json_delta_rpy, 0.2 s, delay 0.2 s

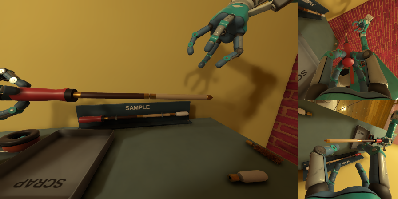R 417 -195 1137, -7 60 -80, 57 68 46, 61, tips 0 -37 123, 37 0 123, 0 37 123, -37 0 123. L 408 214 1056, 0 -100 0, 38 0 92, 21, tips 0 15 121, 15 0 121, 0 -20 122, -18 0 122. Base. Camera 169 -14 1093, 96 -14 -24, -15 -99 0

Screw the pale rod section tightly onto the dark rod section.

{"right": {"position": {"x": -0.3, "y": -13.3, "z": -4.8}, "rotation": {"roll": 6.3, "pitch": -13.8, "yaw": 11.0}}, "left": {"position": {"x": -0.3, "y": 0.2, "z": 0.5}, "rotation": {"roll": -0.4, "pitch": 24.8, "yaw": -0.2}, "grip": 0.05, "ring": {"ring_x": -0.3, "ring_y": 0.0, "ring_z": -1.5}}}
